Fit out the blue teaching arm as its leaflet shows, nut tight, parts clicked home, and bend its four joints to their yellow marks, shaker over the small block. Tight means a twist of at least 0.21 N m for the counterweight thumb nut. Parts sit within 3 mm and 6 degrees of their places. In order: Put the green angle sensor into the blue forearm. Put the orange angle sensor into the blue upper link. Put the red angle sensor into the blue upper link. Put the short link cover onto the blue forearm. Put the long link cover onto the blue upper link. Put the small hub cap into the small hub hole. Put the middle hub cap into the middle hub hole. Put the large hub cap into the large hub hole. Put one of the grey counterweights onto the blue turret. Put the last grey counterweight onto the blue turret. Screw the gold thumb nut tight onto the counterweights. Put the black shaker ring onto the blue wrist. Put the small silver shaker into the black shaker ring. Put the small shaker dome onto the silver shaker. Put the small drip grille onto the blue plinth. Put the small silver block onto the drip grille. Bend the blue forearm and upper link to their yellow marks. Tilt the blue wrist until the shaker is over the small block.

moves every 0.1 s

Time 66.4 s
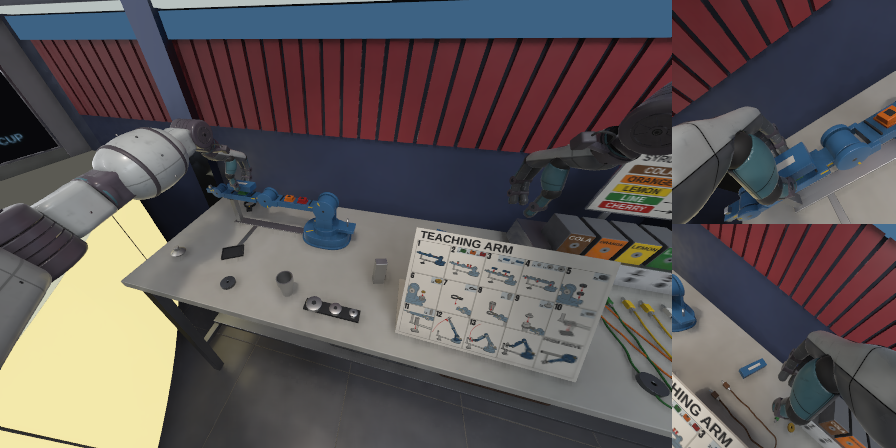C538 R610574361499600500506500600030t521533653i530583655m506583654e667542238 L404608447500600500474500403038t521472653i530413655m506413654e372563311 E503539

L498506499502501499500
L499506500
L500507499
L501506500
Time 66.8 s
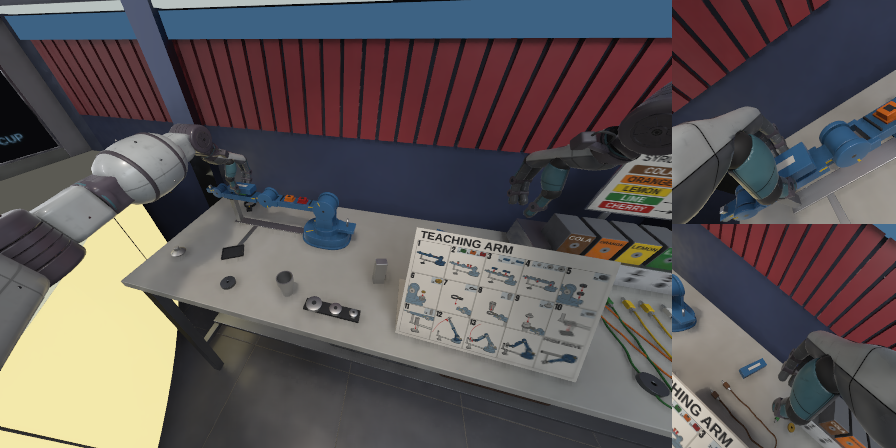C538 R610574361499600500506500600030t521533653i530583655m506583654e668542238 L404610446501600502473502404038t521472653i530413655m506413654e371565310 E503539

L500506500t502483496
L500506500e500499500
L500505500
L500504500
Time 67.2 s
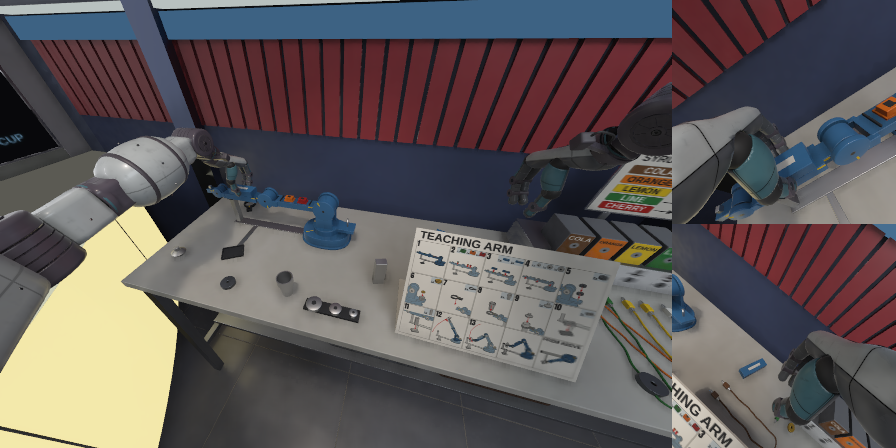C538 R610574362499600500506500600030t521533653i530583655m506583654e667542238 L404613446501600502473502404039t522472653i530413654m506413654e371565310 E503539

L500504500
L500505500
L500506500
L500507500
L500509500
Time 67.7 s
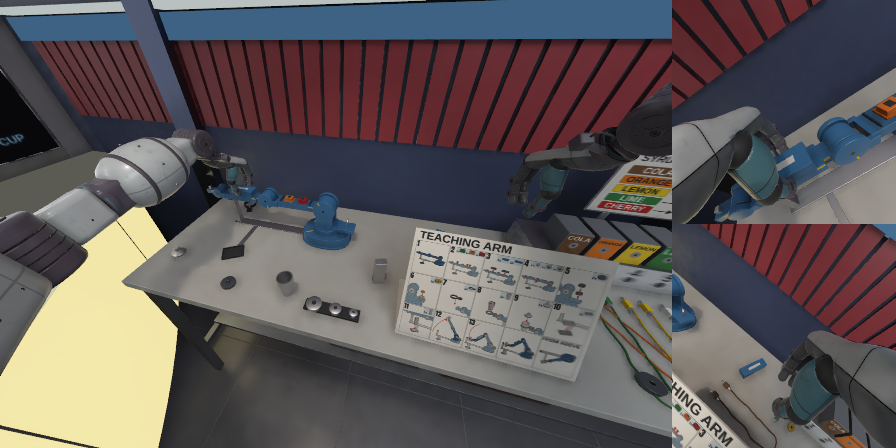C538 R610574362499600500506500600030t521533653i530583655m506583654e667542239 L404613447501600502473503404038t522472653i530414654m506413654e371565311 E503539

L500510500
L500511500
L500513500
L500514500
L500515500
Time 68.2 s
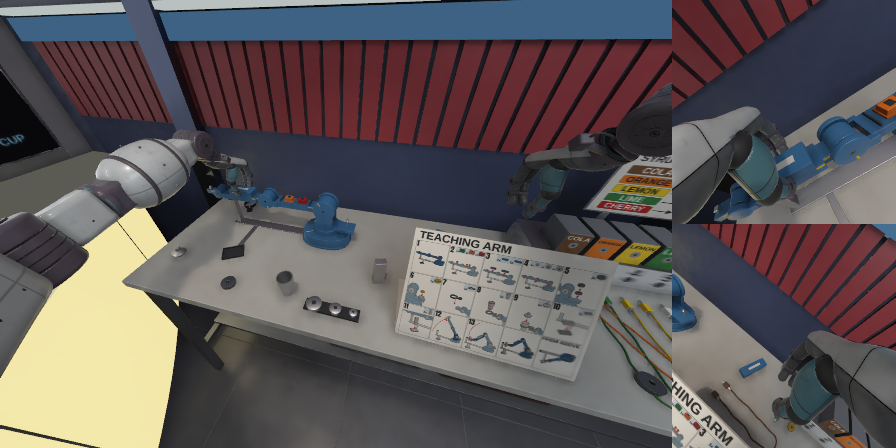C538 R610575362499600500506500600030t521533653i530583655m506583654e667542239 L404614447501600503473503404038t521472652i530414654m506413654e371566311 E503539

L500515500
R499501502 L500502502500500500500
L500502501499500500500
hold
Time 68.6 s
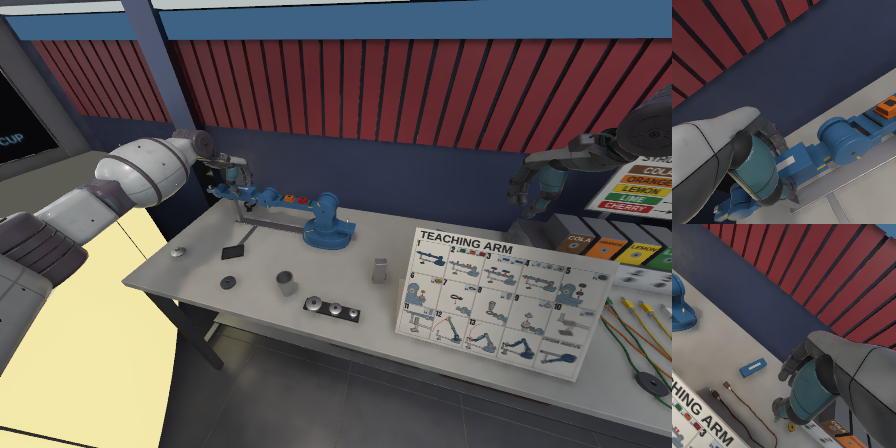C538 R610575361499600500506500600030t521533653i530583655m506583654e667542238 L404613447501600502473502404038t522473653i530414654m506414654e371566310 E503539

hold
hold
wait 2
R500501501
Re500493499 L500503499
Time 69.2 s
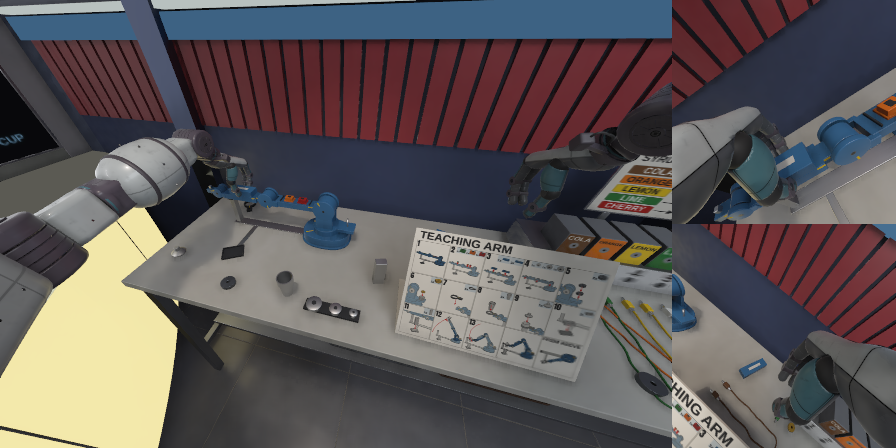C538 R610574362499600500506500600030t521533653i530583655m506583654e667542239 L404614447501600502473502404038t522473653i530414654m506414654e371566310 E503539

hold
Re500491499
Re500491499
hold
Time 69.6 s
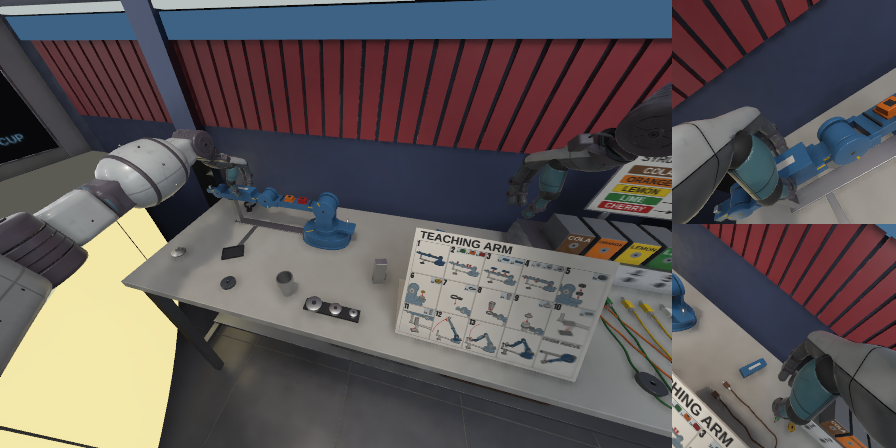C538 R610575362499600499506501600030t521533653i530583655m506583654e667539238 L404614447501600502473502404038t522473653i530414654m506413654e371566310 E503539

Re500492499
Re500489498
hold
Re500492499 L500503500
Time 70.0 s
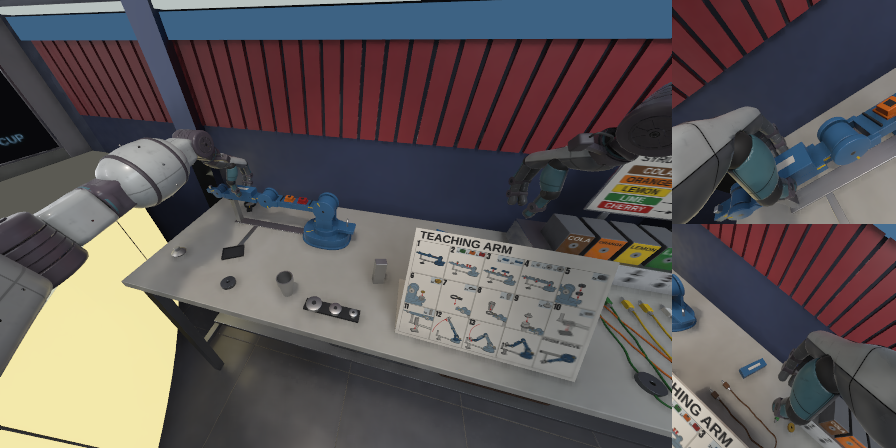C538 R610575362499600500506500600030t521533653i530583655m506583654e667536237 L404614447501600502473502404038t522473653i530414654m506414654e371566310 E503539

Lt501481497i500510498
Re500491499
hold
Re500490499
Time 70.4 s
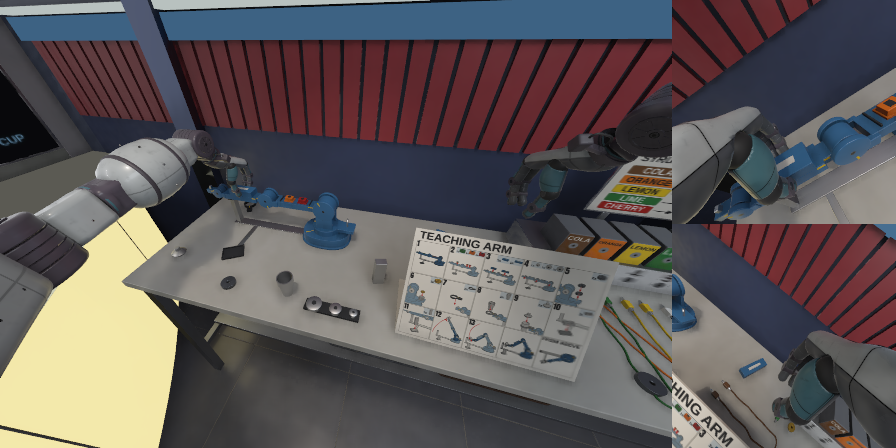C538 R610575362499600500506500600030t521533653i530583655m506583654e667533237 L404614447501600502473502404038t521472653i530414654m506413654e371566311 E503539

Re500490499
Re499489498 Le500500500
hold
Re499491499 Le498501500
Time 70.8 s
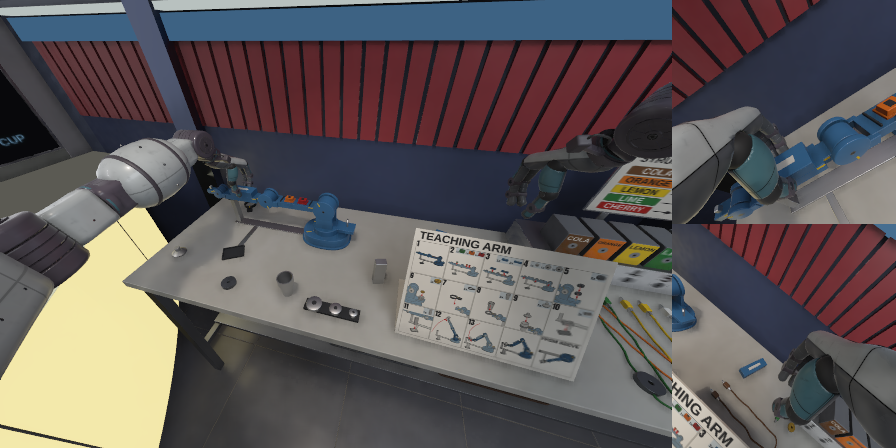C538 R610575362499600500506500600030t521533653i530583655m506583654e667529237 L404614447501600502473502404038t521472653i530413654m506413654e372566311 E503539

R500500501e498488499
Re499488497
Re498488499
hold
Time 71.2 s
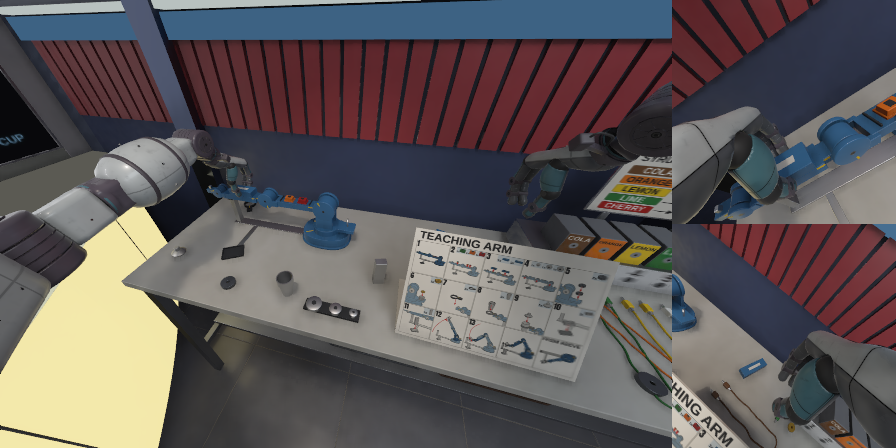C538 R610575362499600500506500600030t521533653i530583655m506583654e667524236 L404614447501600502473502404038t521472653i530413654m506413654e371565311 E503539

Re498488499
Re498488499
Re498486498
hold
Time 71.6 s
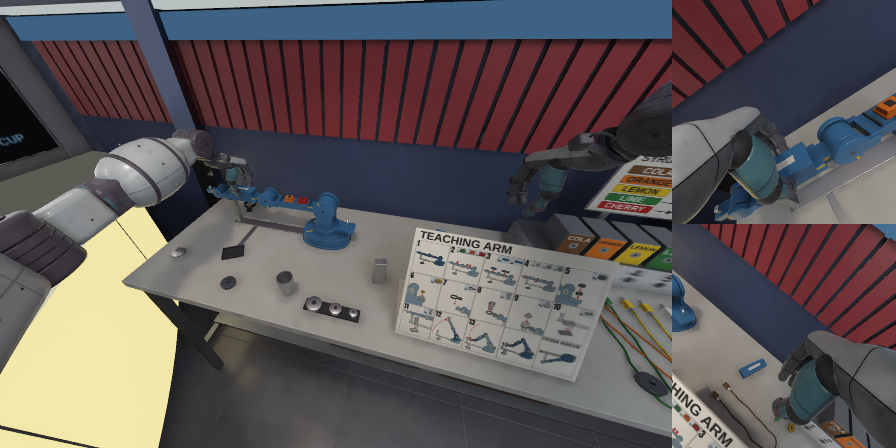C538 R610575362499600500506500600030t521533653i530583655m506583654e666520235 L404614447501600502473502404038t521472653i530413654m506413654e371565311 E503539

hold
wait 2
L500501501
hold
hold
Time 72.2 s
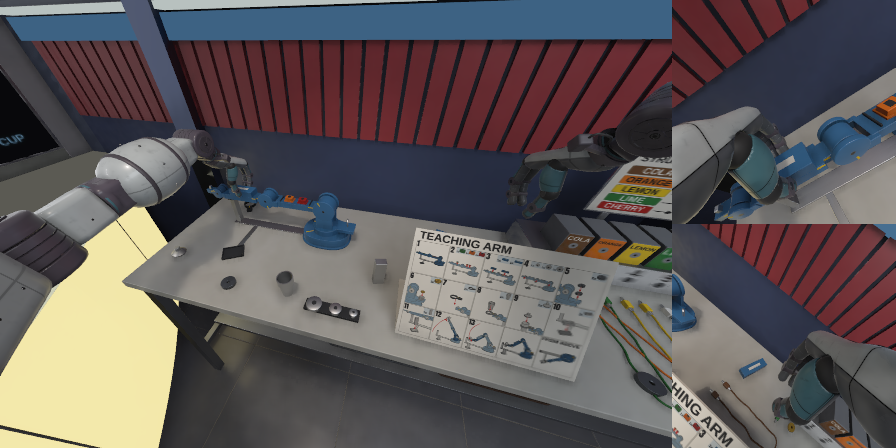C538 R610575362499600500506500600030t521533653i530583655m506583654e666519235 L404614447501600502473502404038t521472653i530414654m506413654e371565311 E503539

hold
hold
L500500500
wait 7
R499506504500505500500t500498500i500502500m500502500e498500508 L500502500t501487498i499508499m500505499
R498512509500510500500t500494500i500506500m500506500e497502515 L500503500t500496500i500502500m500501500
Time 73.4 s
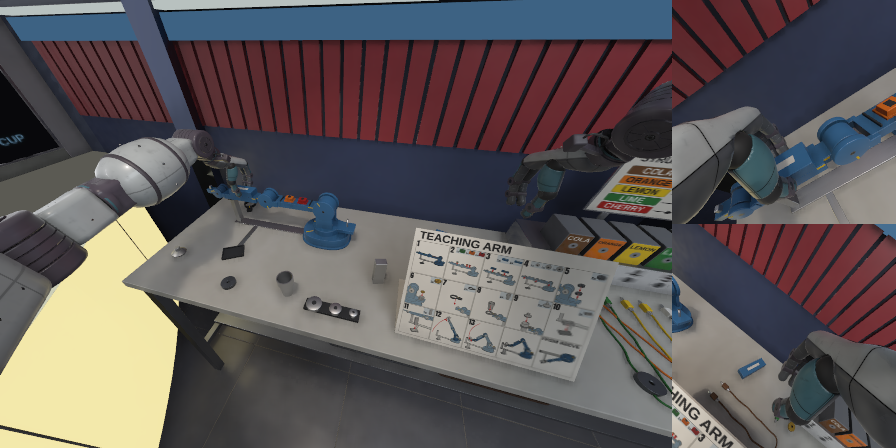C538 R610576363499600500510500599032t521532653i530584655m506584654e666519236 L404614447501600502473502404039t521472653i530413655m506413655e371565311 E503539

R497518513500515500500t500491500i500509500m500509500e496501520 Lt500501500i501500500m500500499
R496520515500518500500t500489500i500510500m500511500e494500525 Li500500499m500499500
R496521516500519499500t500491500i500508500m500508500e493501528 Lt500501500i500499500m500499500
R495522516500519499500t500495500e492505531 L500501500i500499500m500499500
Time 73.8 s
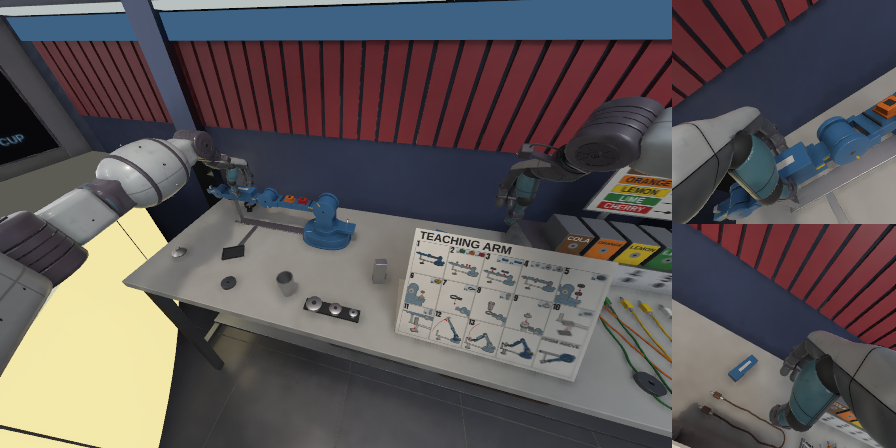C538 R608584369499600499535501594056t521520653i530596655m506596654e663519246 L404615447501600502473502404043t521475653i530411655m506411655e371565310 E503539

R496522516500520499500e492508532 L500492498t500503500i500496500m500497500
R496521516501520500500e489502532 L500483495t500506500i500493500m500494500
R496521516501519500500 L501480489500499500500t500505500i500495500
R495521515500519499500 L502486482t500502500
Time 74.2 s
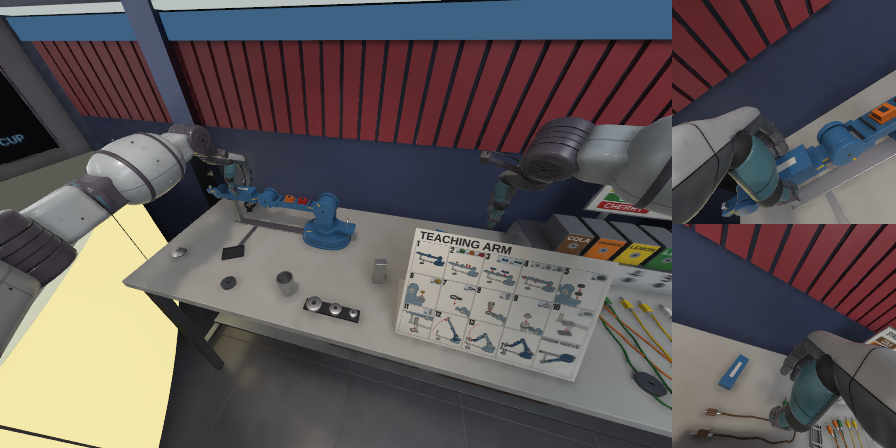C538 R607593376499600500559501580057t521519653i530597655m506597654e659521259 L404609444501600502474502403053t521479653i530405655m506405655e369564309 E503539

R495521516500520499500 L502489476499498500500
R495521517500520499500 L501491470499497500500
R496522516500520499500e480496535 L502491460499496500500
R496521515500519499500 L504490451499496500500
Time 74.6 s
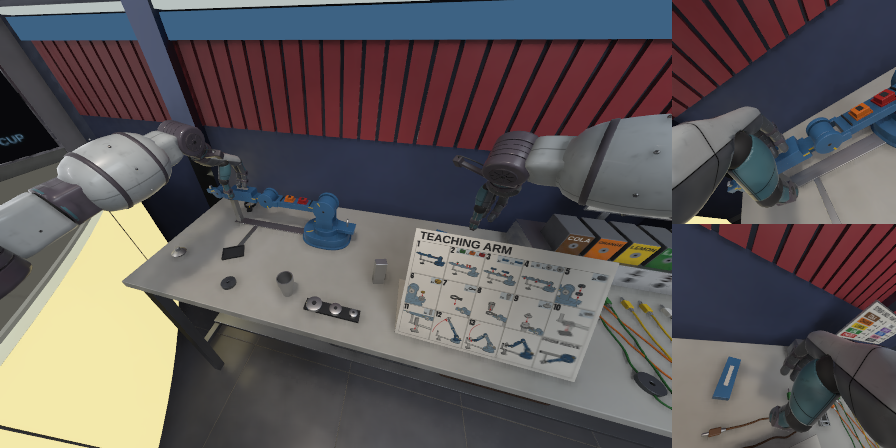C538 R605602382499600500580501560057t521519653i530597655m506597654e652520273 L406605429501600502479502402054t521479653i530405655m506405655e359563299 E503539

R496520515500519499500 L505489445499496500500
R496522515500519499500 L505491444499496500500e469492463
R496521516500520499500 L504493445498496499500e471490463
R496521517500520500500 L504495445498495499500e474490464
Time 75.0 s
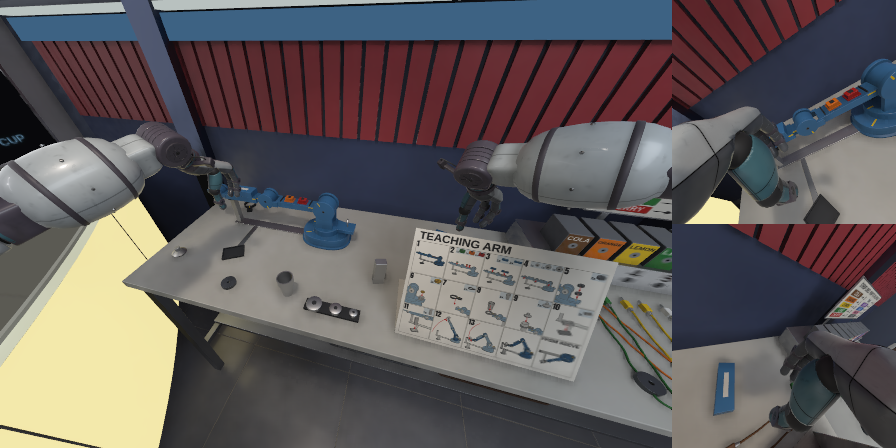C538 R604611389500600500594500535057t521519653i530597655m506597654e643521287 L407601407501600501485501401054t521479653i530405655m506405655e346560284 E503539

R495521517500519500500 L505497444498495500500
R495521516500519499500 L505498444498496500500
R495521515500519499500e473509529 L505499445498496500500
R496522515500519500500 L504500447498496500500
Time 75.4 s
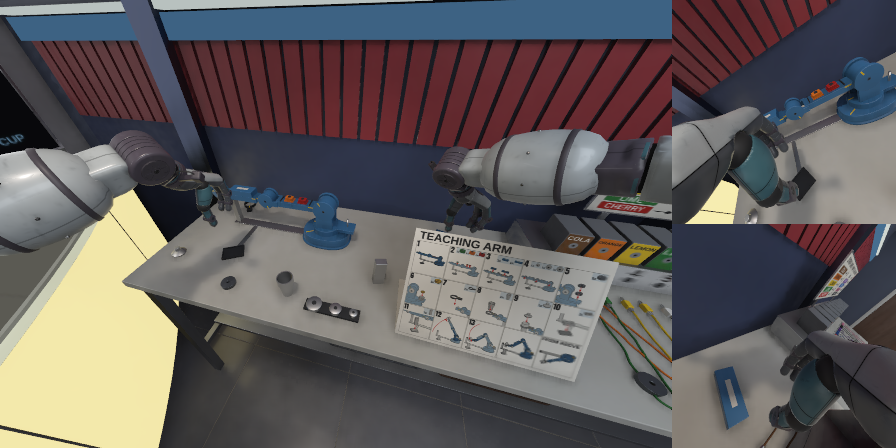C538 R602620395499600500600501508057t521519653i530597655m506597654e632526299 L410601384500600500491500400054t521479653i530405655m506405655e337556269 E503539

R496521516500520500500 L504500455498496500500
R496522516500520499500 L503501465498497499500
R496522517500519499500 L502501481
R496521517500519500500
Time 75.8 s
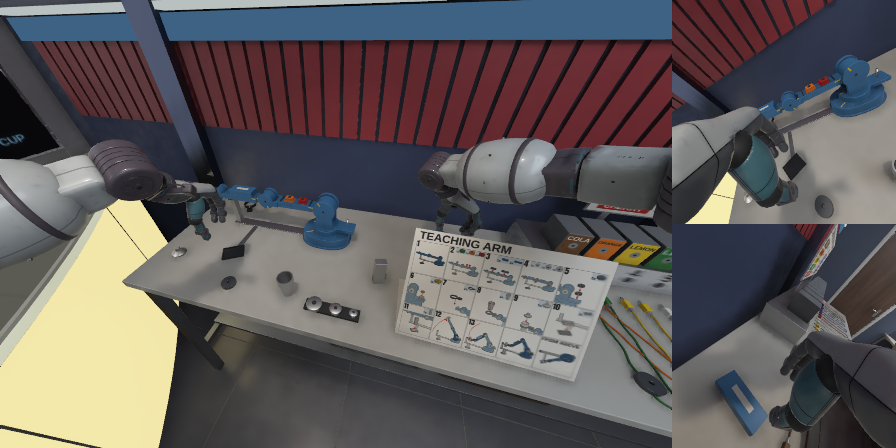C538 R600628402500600500598500480057t521519653i530597655m506597654e621533310 L411600372501600500495500400054t521479653i530405655m506405655e332553259 E503539

R496522517500519500500e468519524
R496521516500519499500e465515523
R496520515500518499500e465516521
R496518513500516500500
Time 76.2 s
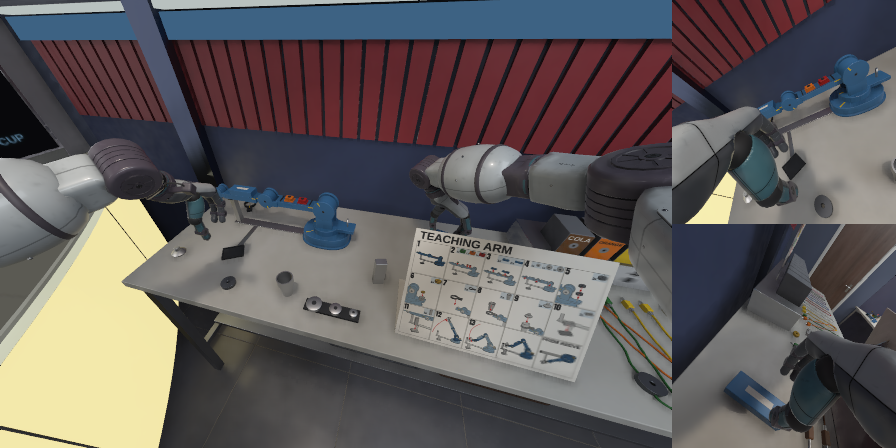C538 R599637408500600500589500455057t521519653i530597655m506597654e608540318 L411600372501600499495499400054t521479653i530405655m506405655e332553259 E503539

R497521509500511500500
R498520506500507499500
R500514503501504499500
hold
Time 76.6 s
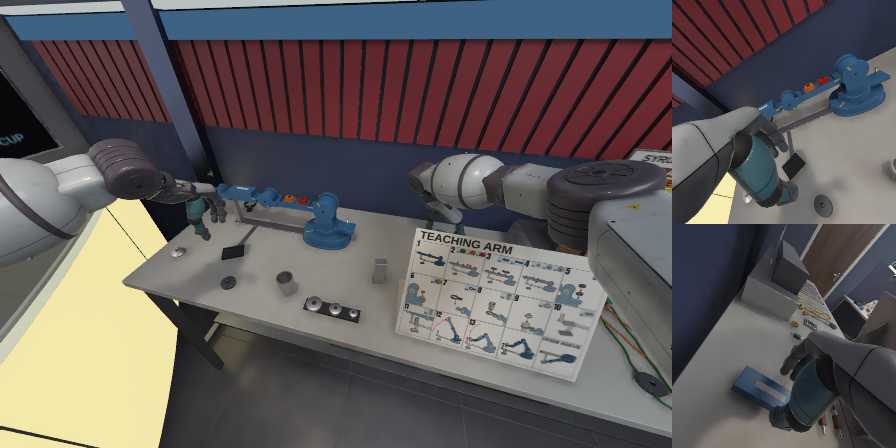C538 R598643410500600500584500446057t521519653i530597655m506597654e600548322 L411601371501600499495499400054t521479653i530405655m506405655e332553259 E503539

hold
hold
R502506504
R505511508
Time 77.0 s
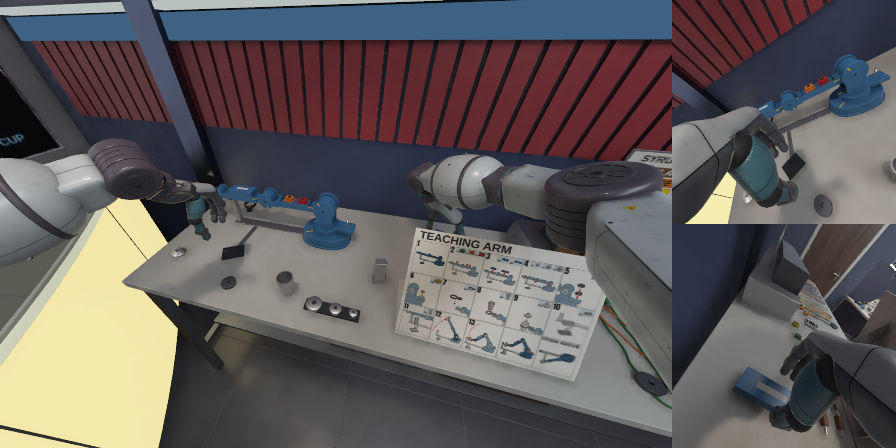C538 R599645412500600501584500446057t521519653i530597655m506597654e599549323 L411600372501600499495499400054t521479653i530405655m506405655e332553260 E503539

R505515508499501500500
R504513506
R502513503
R501512501
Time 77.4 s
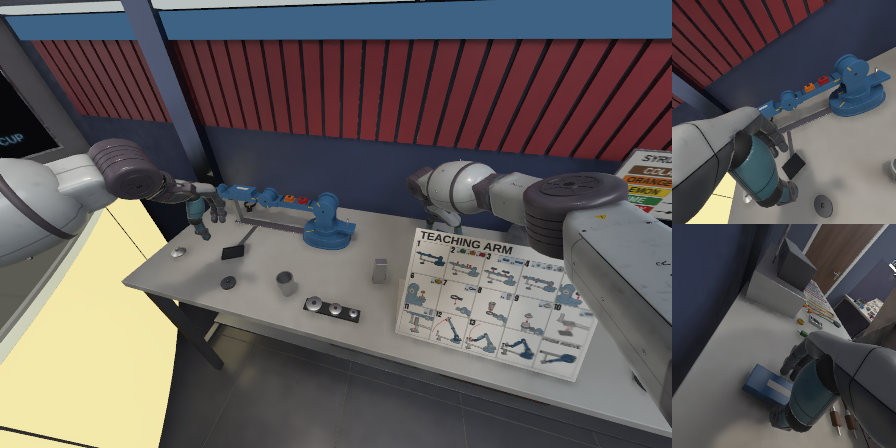C538 R600650413500600499584499445057t521519653i530597655m506597654e594554324 L411600371501600499495499400054t521479653i530405655m506405655e332553259 E503539

R500507500
hold
hold
Rt500504500i500498500m500499500 L500500500
Rt500507500i500495500m500496500
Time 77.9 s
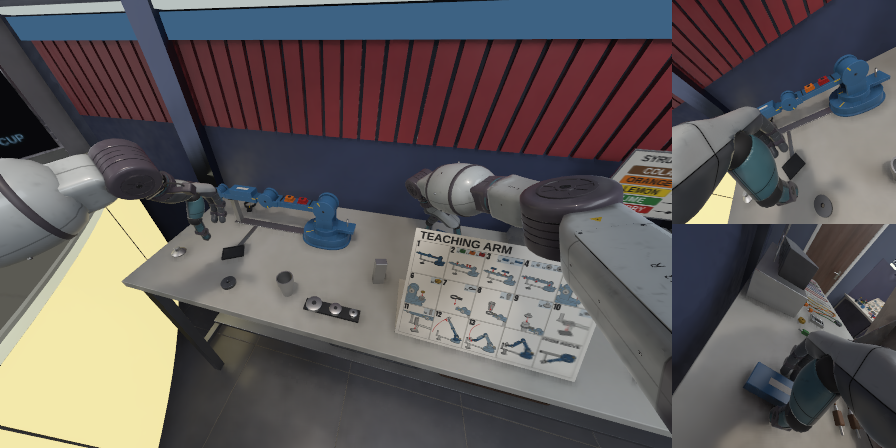C538 R600651413500600500584499445056t521520653i530597655m506597654e594556324 L411600371501600499495499400054t521479653i530405655m506405655e332553259 E503539

hold
Rt500505500i500495500m500496500
Rt500504500i500495500m500496500
Rt500504500i500495500m500496500
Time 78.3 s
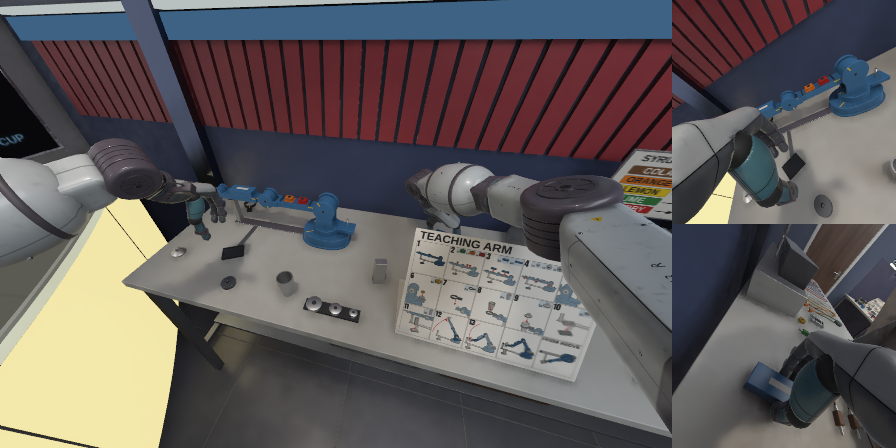C538 R600651413500600500584499445043t521527654i530590655m506591654e594556324 L411600372501600499495499400054t521479653i530405655m506405655e332553259 E503539

Rt500504500i500495500m500496501
Rt500499500i500501500m500499501
Rt501507498i500496499m500499499
Rt501514497i500492498m500497498
Rt501519496i500488498m500495498
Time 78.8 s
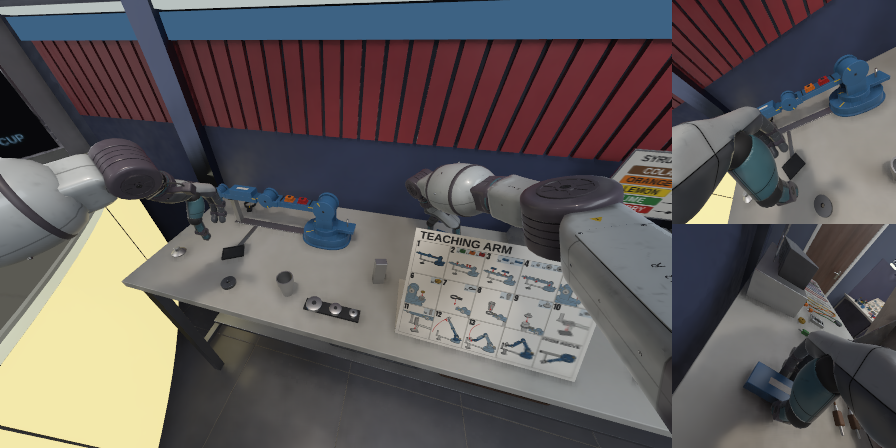C538 R600651413500600500584499445040t522529653i530588655m506590654e594556324 L411600372501600499495499400054t521479653i530405655m506405655e332553259 E503539

hold
R500500500i500488497
Rm500494498
Rt502517496
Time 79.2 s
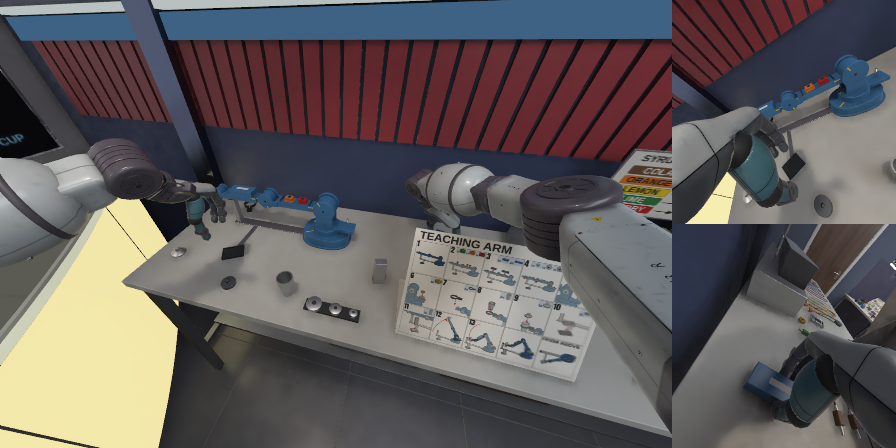C538 R600651413501600500584499445039t521529653i530588654m506589654e594556324 L411600372501600499495499400054t521479653i530405655m506405655e332553259 E503539

R500499500
R498492501500499500500
R495484501500498500500
R491480501500496500500e504483500
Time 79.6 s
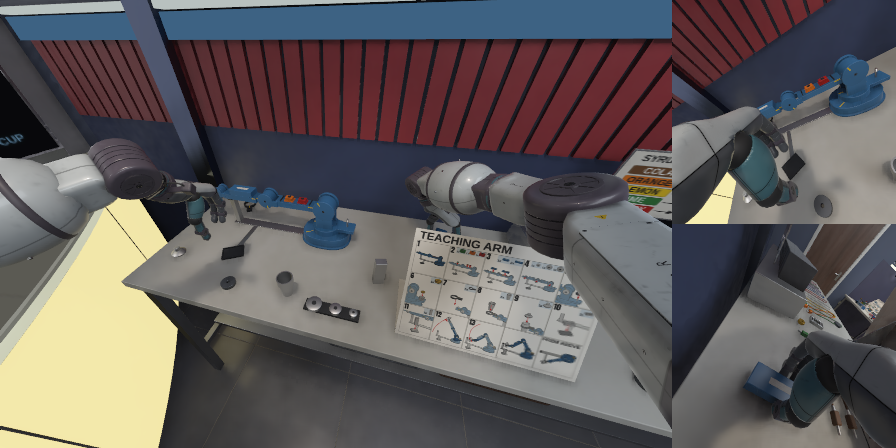C538 R599648414501600500584499446039t521529653i530588654m506589654e595554324 L411600371501600499495499400054t521479653i530405655m506405655e332553259 E503539

R485482501500494500500e501483501
R477483503500491500500e499484502
R469481505500489500500e497483502
R461478505500485500500e496480503
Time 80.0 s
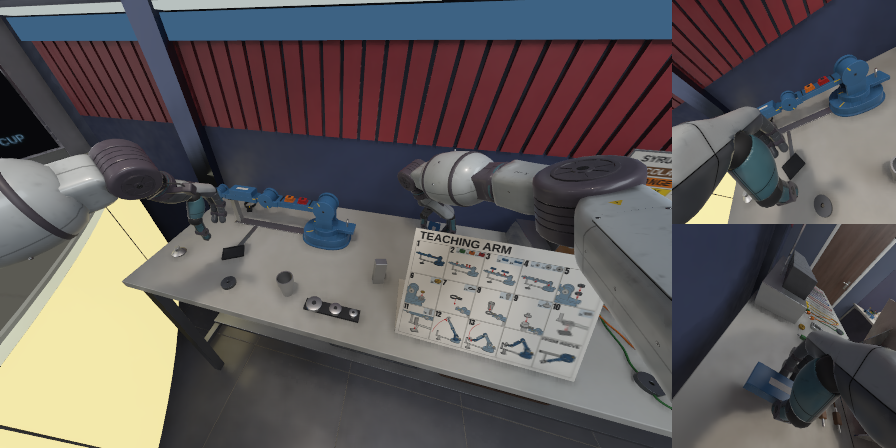C538 R590641415501600500590499457039t521529653i530588654m506589654e595547324 L411601372501600499495499400054t521479653i530405655m506405655e332553259 E503539

R455473506500483500500e493478503
R452472506499482501500e490478504
R451473506499482501500e488480504
R451473507500481500500e487480504
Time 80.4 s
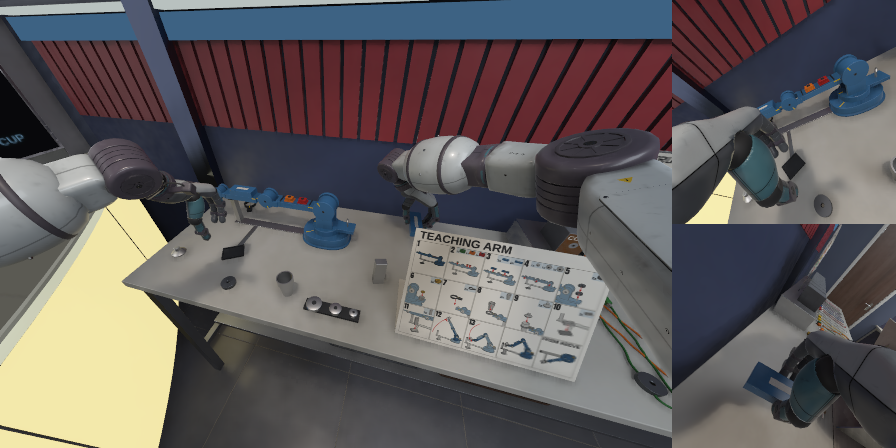C538 R571630417500600499598500481039t521529653i530588654m506589654e591538326 L411600371501600498495499400054t521479653i530405655m506405655e332553259 E503539

R451471507500481500500e487478502
R452472506500481500500e485480503
R451473506500482501500e485482503
R451471507500482501500e483481503
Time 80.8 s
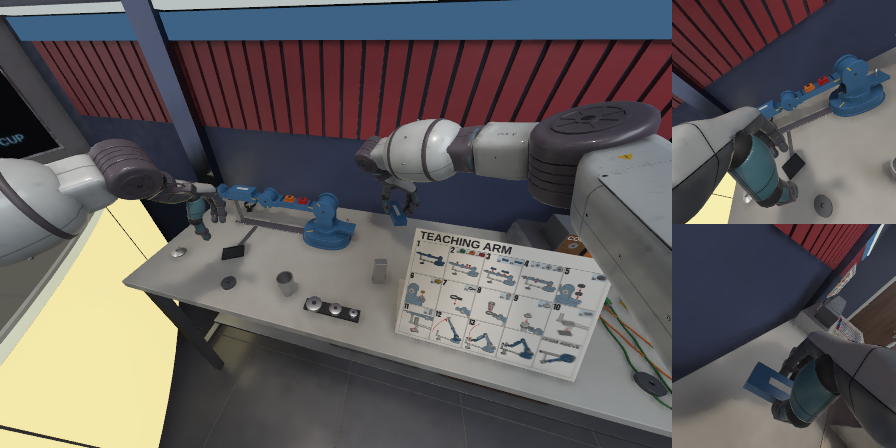C538 R551618420501600500600499508039t521529653i530588654m506589654e585529327 L411600372501600499495499400054t521479653i530405655m506405655e332553259 E503539

R451473506500481500500e483482502
R452470507500481500500e482482502
R452471506500481501500e482483502
R452473506500482501500e482485501
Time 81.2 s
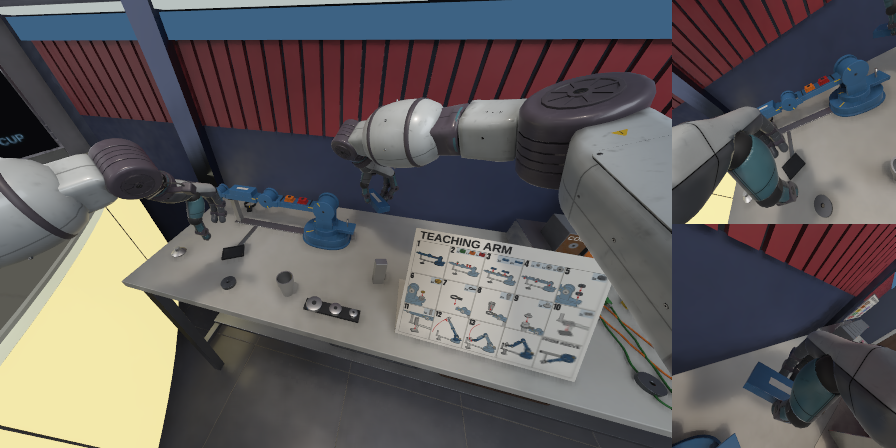C538 R531607423501600499594500534039t521529653i530588654m506589654e577522328 L411601372501600499495499400054t521479653i530405655m506405655e332553259 E503539

R451472507501481501500e480485502
R451472507500481500500e479486501
R451473506500481501500e479486501
R451478506500481501500
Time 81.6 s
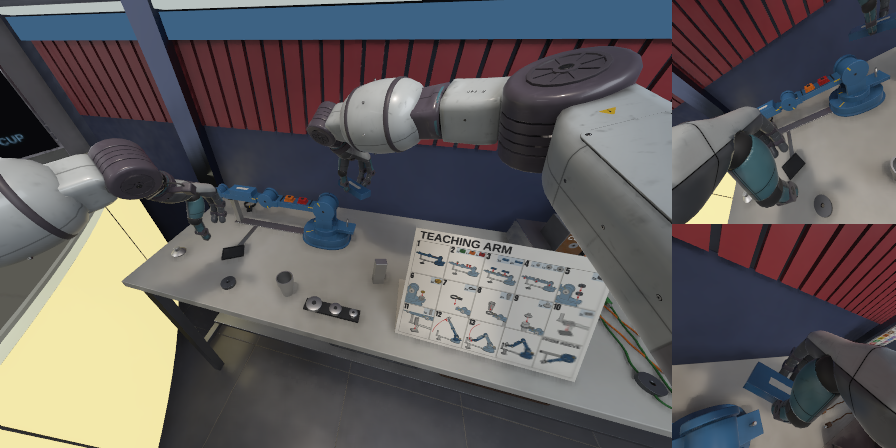C538 R511596425500600499581500558039t521529653i530588654m506589654e568516329 L411600371501600499495499400054t521479653i530405655m506405655e332553259 E503539

R451482507501481501500
R450492507501481501500
R450499507501481501500e475502503
R450508507500481500500
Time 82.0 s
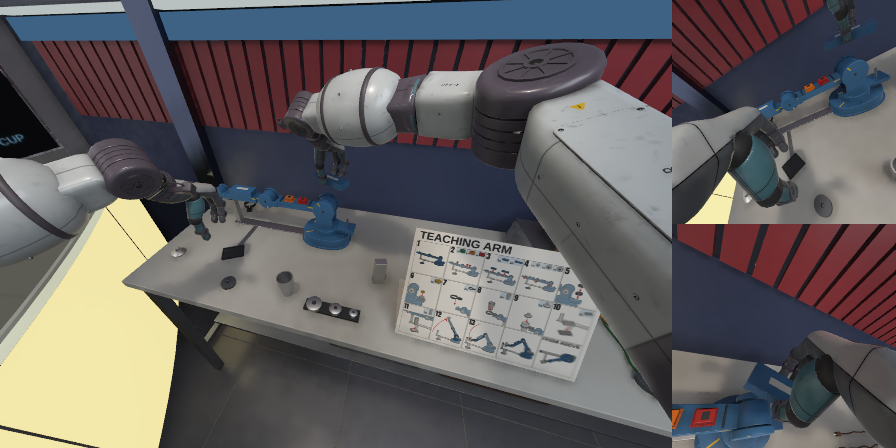C538 R490591428500600499562500578039t521529653i530588654m505589654e557516330 L411600371501600499495499400054t521479653i530405655m506405655e332553259 E503539

R449514506501481501500
R451522506501482501500e474518504
R454524506501483501500
R461521506501485501500e480527504
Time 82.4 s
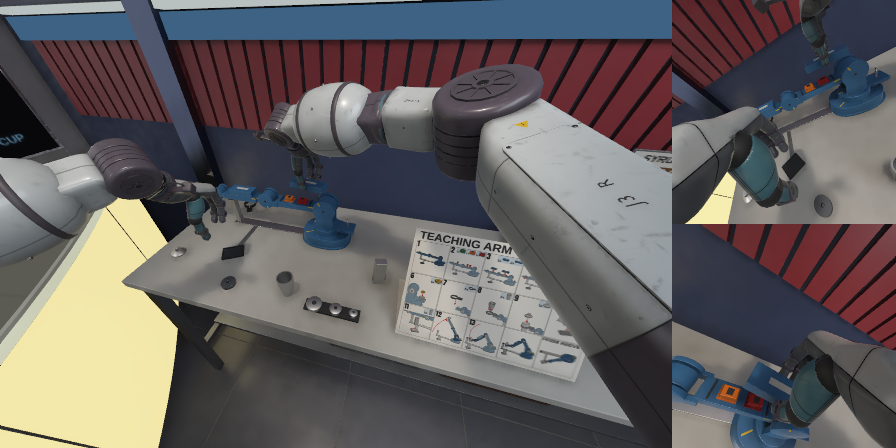C538 R470598430501600499540500592039t521529653i530588654m505589654e546522331 L411600371501600499495499400054t521479653i530405655m506405655e332553259 E503539

R470518505501488501500e489531503
R481515503501492501500e494528503
R488512502501495501500e496521502
R493512501500497501500e499518501
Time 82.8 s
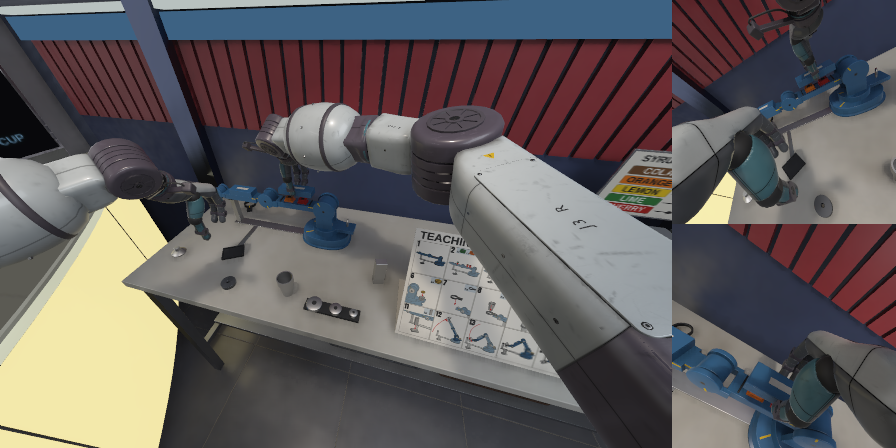C538 R460604432500600500527500596039t521529653i530588654m505589654e541533332 L411600372501600499495499400054t521479653i530405655m506405655e332553259 E503539

R496513500e499516501
R498510500
R500504501501500500500
R500500500
